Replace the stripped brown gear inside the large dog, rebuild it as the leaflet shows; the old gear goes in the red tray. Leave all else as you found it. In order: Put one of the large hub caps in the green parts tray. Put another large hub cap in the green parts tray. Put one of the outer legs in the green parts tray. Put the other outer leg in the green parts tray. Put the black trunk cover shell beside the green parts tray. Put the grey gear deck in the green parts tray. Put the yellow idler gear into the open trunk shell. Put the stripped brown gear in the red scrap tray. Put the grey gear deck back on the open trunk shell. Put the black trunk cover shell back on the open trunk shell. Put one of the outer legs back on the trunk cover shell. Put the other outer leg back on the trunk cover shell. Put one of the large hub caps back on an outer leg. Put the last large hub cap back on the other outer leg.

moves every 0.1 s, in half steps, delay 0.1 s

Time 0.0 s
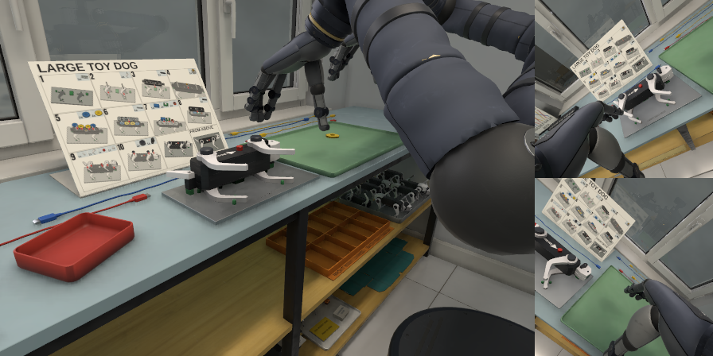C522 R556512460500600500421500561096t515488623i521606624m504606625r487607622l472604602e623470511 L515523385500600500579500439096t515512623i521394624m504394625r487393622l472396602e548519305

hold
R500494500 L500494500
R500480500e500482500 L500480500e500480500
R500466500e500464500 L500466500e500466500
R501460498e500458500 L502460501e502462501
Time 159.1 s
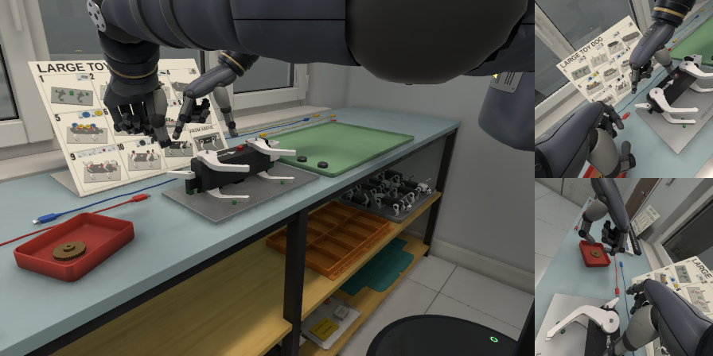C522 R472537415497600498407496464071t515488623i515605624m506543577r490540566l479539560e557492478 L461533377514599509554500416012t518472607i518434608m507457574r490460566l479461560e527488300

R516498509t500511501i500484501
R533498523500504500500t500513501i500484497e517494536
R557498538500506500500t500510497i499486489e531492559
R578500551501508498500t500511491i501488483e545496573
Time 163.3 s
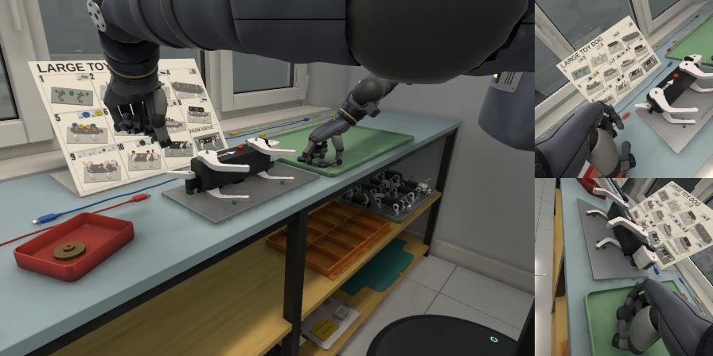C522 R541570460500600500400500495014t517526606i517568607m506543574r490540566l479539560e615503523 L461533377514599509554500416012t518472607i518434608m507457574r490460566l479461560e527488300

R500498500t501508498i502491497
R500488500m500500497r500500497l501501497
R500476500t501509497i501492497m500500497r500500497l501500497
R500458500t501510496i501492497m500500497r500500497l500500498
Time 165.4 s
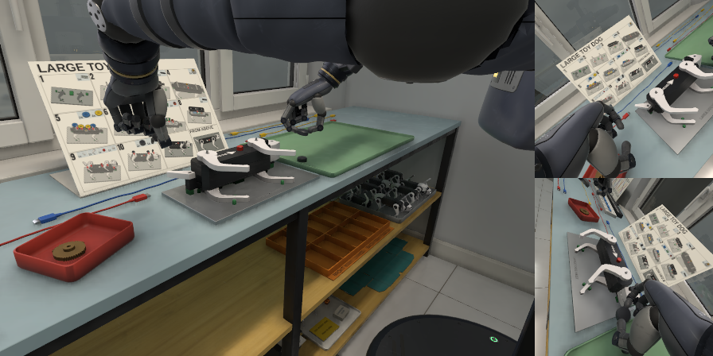C522 R523545448500600500400500495012t518528607i518565608m507545562r490543556l478542551e594494517 L461533377514599509554500416012t518472607i518434608m507457574r490460566l479461560e527488300

R413492444e418496442
R413498444e426496442
R413498444499498502500
R413498444
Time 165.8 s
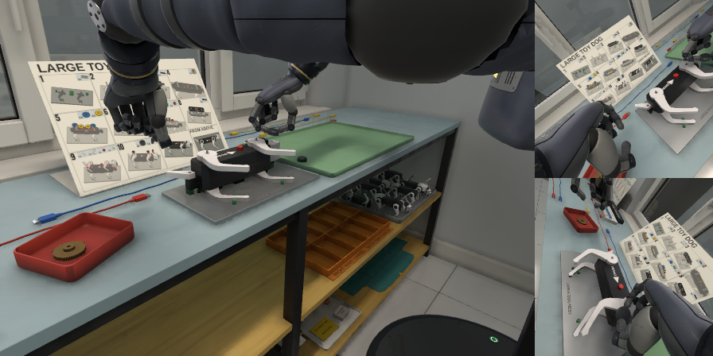C522 R505543436500600500400500495012t518528607i518565608m507545562r490543556l478542551e576494504 L461533377514599509554500416012t518472607i518434608m507457574r490460566l479461560e527488300

R415500445
R417500447
R420500449
R431500457
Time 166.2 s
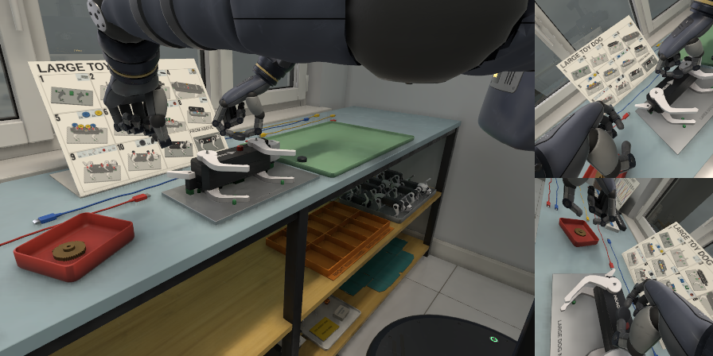C522 R486542423501600500400501494012t518528607i518565608m507545562r490543556l478542551e563494488 L461533377514599509554500416012t518472607i518434608m507457574r490460566l479461560e527488300

R446500467
R464500480
R479502490
R491502495
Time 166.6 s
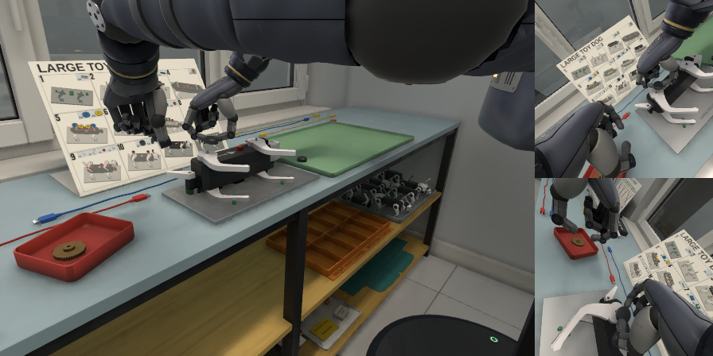C522 R475542415501600500400501494012t518528607i518565608m507545562r490543556l478542551e556494475 L461533377514599509554500416012t518472607i518434608m507457574r490460566l479461560e527488300

R496500499e498492499
hold
hold
R500500500
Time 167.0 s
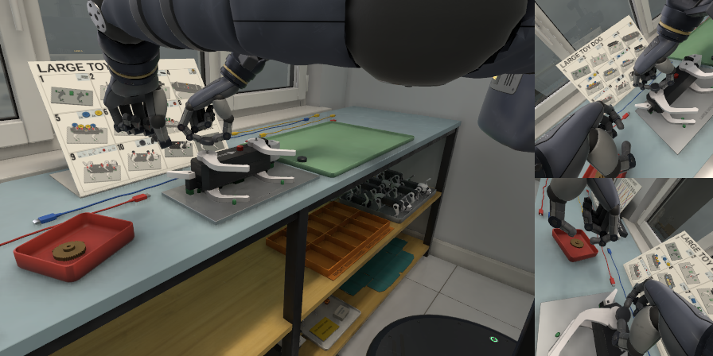C522 R473542415500600500400500494012t518528607i518565608m507545562r490543556l478542551e555493474 L461533377514599509554500416012t518472607i518434608m507457574r490460566l479461560e527489300

hold
hold
hold
R499508502
R497516503503500500500t499509496
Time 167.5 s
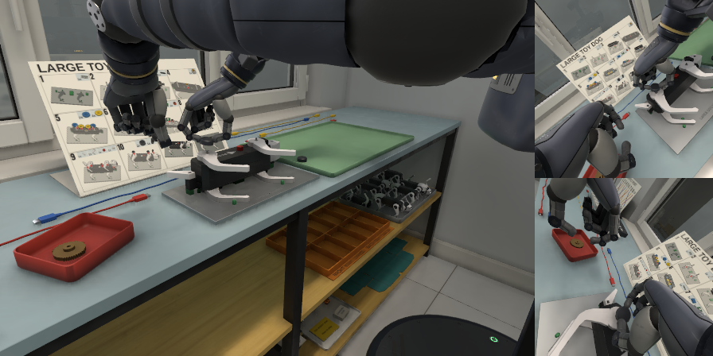C522 R473543415500600500400500494012t518528607i518565608m507545562r490543556l478542551e555493473 L461533377514599509554500416012t518472607i518434608m507457574r490460566l479461560e527489300

R497518503
R499514502
R501514498
R501512498
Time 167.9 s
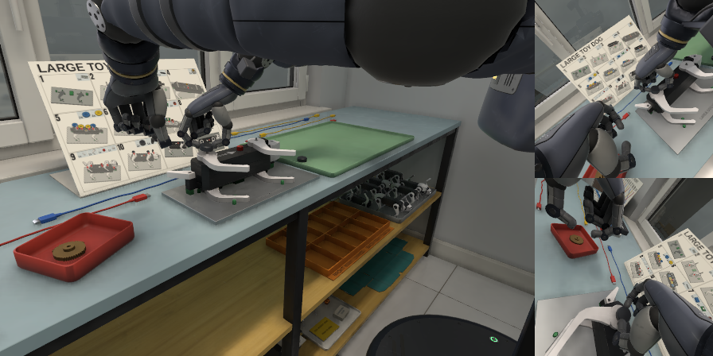C522 R472546415500600501400500494012t517528607i518565608m507545562r490543556l478542551e555495473 L461533377514599509554500416012t518472607i518434608m507457574r490460566l479461560e527489300

hold
hold
R500504500
R500500500
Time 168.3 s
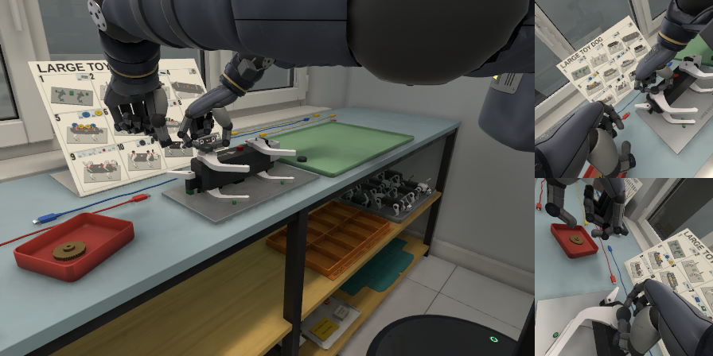C522 R472546415499600501400499494012t517528606i517565608m507545562r490543556l478542551e555495473 L462533377514599509554500416012t518472607i518434608m507457574r490460566l479461560e527489300

R500498500
R501496498
R501494498
R500496500
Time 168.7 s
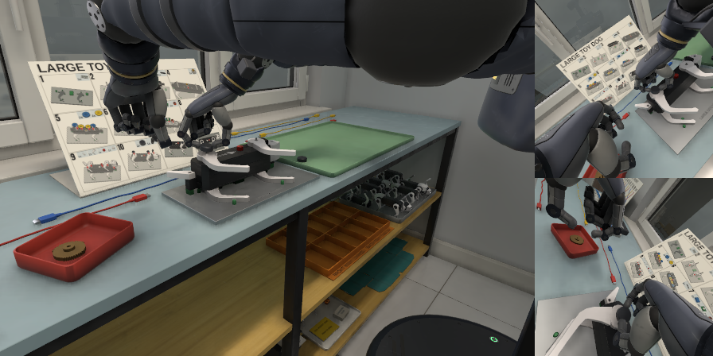C522 R473546415500600501400500494012t517528607i517565608m507545562r490543556l478542551e555495473 L461533377514599509554500416012t518472607i518434608m507457574r490460566l479461560e527489300

hold
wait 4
R503502500
R504504498497500500500
R503508500
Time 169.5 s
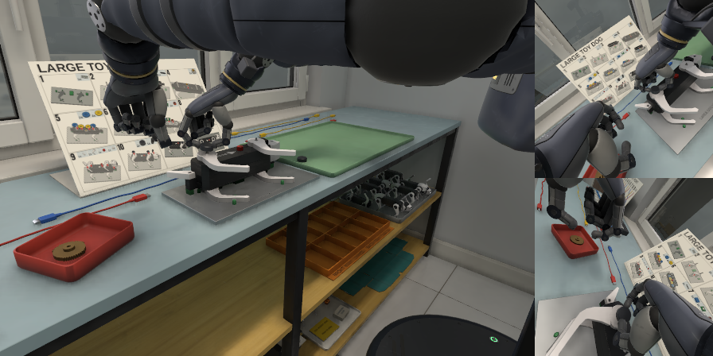C522 R473546415500600501400500494012t517528607i517565608m507545562r490543556l478542551e555495473 L461533377514599509554500416012t518472607i518434608m507457574r490460566l479461560e527489300

R502510501
hold
hold
hold
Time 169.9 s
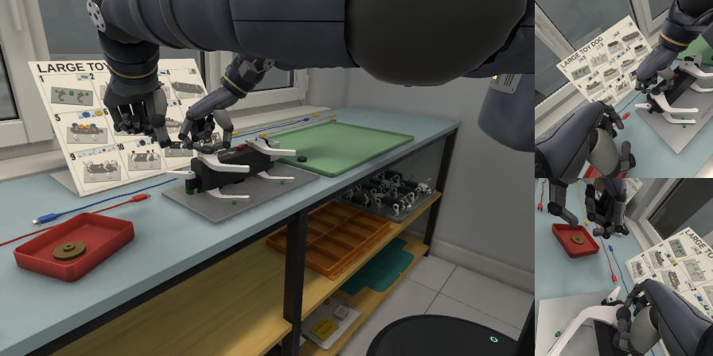C522 R473547415500600500400500494012t517528607i517565608m507545562r490543556l478542551e556496473 L461533377514599509554500416012t518472607i518434608m507457574r490460566l479461560e527489300

R502506501t501515493i503484492m500500501r500500501
R500512500t503522488i505478486l501499501
R502516501t503523487i505477485l500499500
R502522501t503524487i505476485r500500499
R500526500l500500499
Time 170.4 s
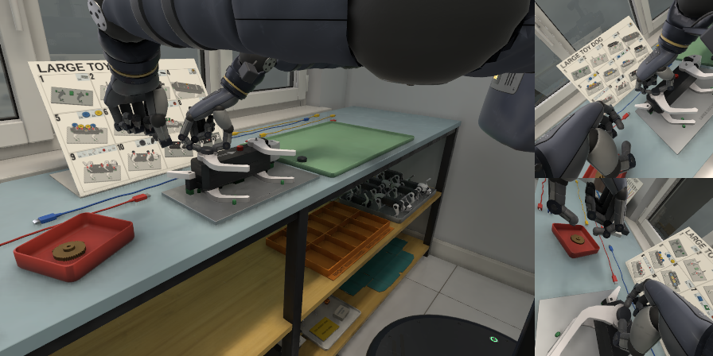C522 R473548415499600500400499494012t517529606i517565608m507545563r490543557l478541552e556497473 L462533377514599509554500416012t518472607i518434608m507457574r490460566l479461560e527489300

R500528500t503523488m500500499
R500528500
hold
hold
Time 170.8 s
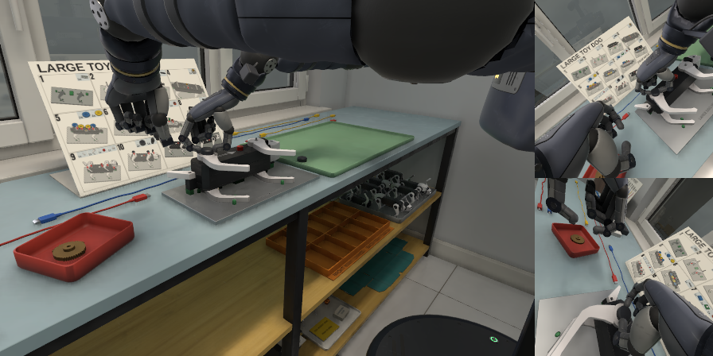C522 R473548415499600500400499494011t517529605i518566608m507545563r490543556l478541551e556497473 L462533377513599509554501416012t518472607i518434608m507457574r490460566l479461560e527489300

R500520500
R500512500
R500506500
R500500500
R500496500
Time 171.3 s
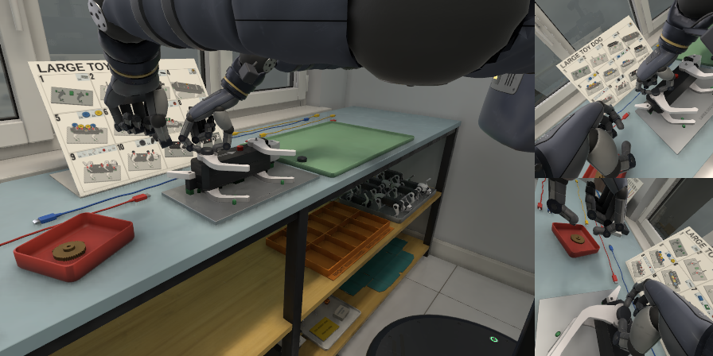C522 R473548415500600500400500494011t517529605i518566609m507545562r490543556l478541551e556497473 L462533377514599509554500416012t518472607i518434608m507457574r490460566l479461560e527489300

R500494500
hold
L502498501
R502496501
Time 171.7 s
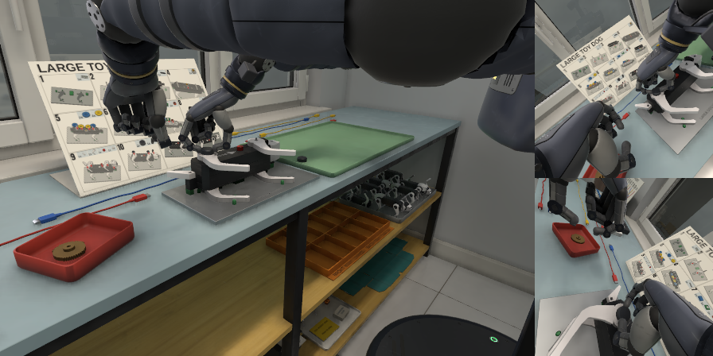C522 R473548415500600500400500494011t517529606i518565609m507545562r490543556l478541551e556497473 L461533377514599509554500416012t518472607i518434608m507457574r490460566l479461560e527489300

R502498501500502500500
hold
Rt503524486
hold
R500496500
R500494500
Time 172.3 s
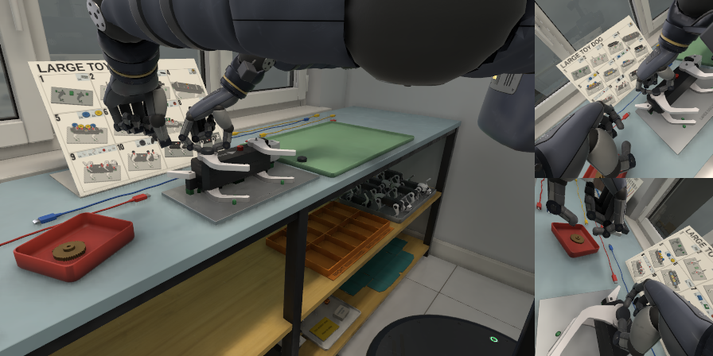C522 R473548415501600500400501495011t517529607i518565609m507545562r490543556l478541551e556497473 L461533377514599509554500416012t518472607i518434608m507457574r490460566l479461560e527489300

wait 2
L501500498
hold
R501498498
R501502498
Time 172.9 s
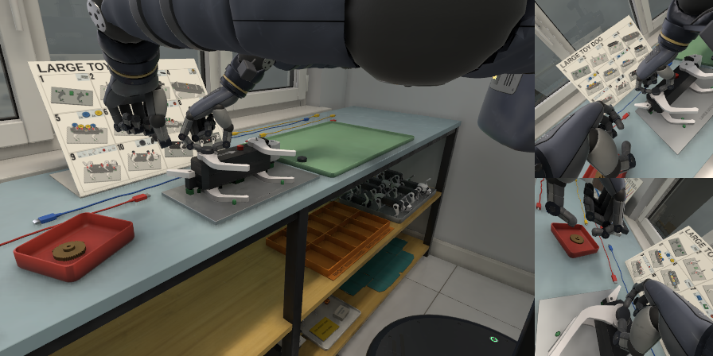C522 R473547415501600500400501495011t517529607i518565609m507545562r490543556l478541551e556497473 L461533377514599509554500416012t518472607i518434608m507457574r490460566l479461560e527489300

R500504500t502519490i503481489
R500504500t501507497i501493497
Rt500499500i500501500
Rt500497500i501502500
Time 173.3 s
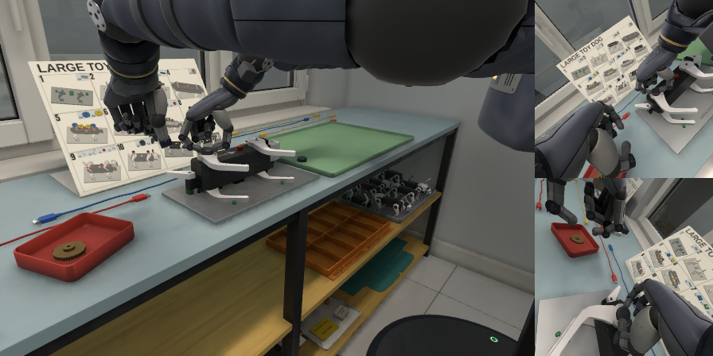C522 R473548415500600500400500495011t517529607i518565609m507545562r490543556l478541551e556497473 L462533377514599509554500416012t518472607i518434608m507457574r490460566l479461560e527489300

Rt500496501i500503500
Rt500495501i500504499
Rt500495500i499506499m500499505r500498504l501499503
Rt500497499i499503499m500498507r500499504l500499503
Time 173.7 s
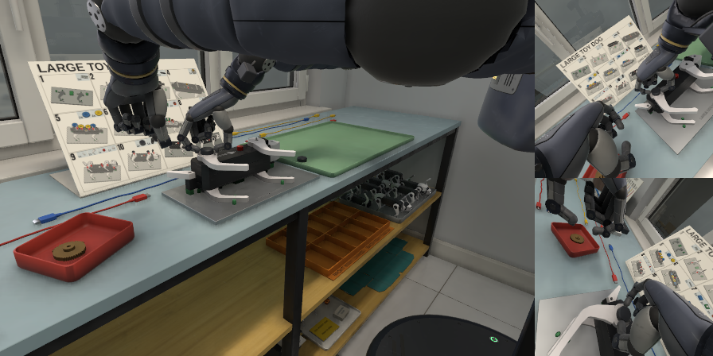C522 R473548415500600500400500495017t517525607i518569609m507545562r490543556l478541551e556497473 L461533377514599509554500416012t518472607i518434608m507457574r490460566l479461560e527489300

Rm499499508r500498507l501498506
Rm499500506l500499503
R500498500m500500504r500500503
R500486500m500500503r500500502l500500502
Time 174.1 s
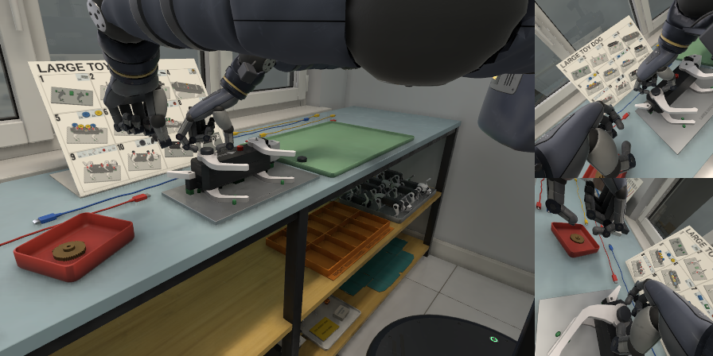C522 R473548415500600500400500495021t517522606i517572608m506544571r490540563l478539556e556497473 L461533377514599509554500416012t518472607i518434608m507457574r490460566l479461560e527489300

R502472501r500500502e500476506
R505454504e499470507
R511446509r500500502l501500502e506470518
R528460526r500500501
